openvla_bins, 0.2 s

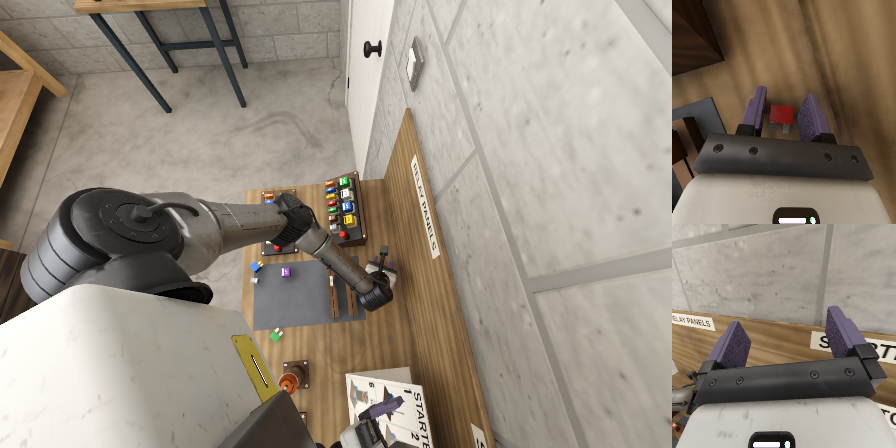R 117 340 418, 83 -52 -20, 38 79 -48, 94. L 154 137 897, 26 -34 90, 93 35 -13, 41. Base. Head 56 69. Camera 906, 0 -36 -93

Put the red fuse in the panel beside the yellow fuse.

128 128 128 128 128 128 255 128 128 128 128 128 128 58 128 128 128 128 128
